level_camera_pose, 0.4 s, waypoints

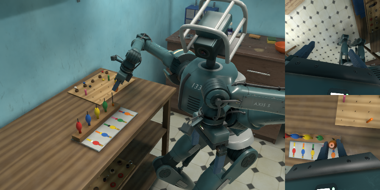R -151 668 1154, -48 87 13, 25 0 97, 27. L 175 541 536, 0 100 0, -33 0 94, 110. Base. Camera 822, -1 53 85, 100 2 0
R462667539452587513525500597027 L544635384500600500467500594110 B500500500

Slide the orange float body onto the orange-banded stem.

R456668540452587513525500597000
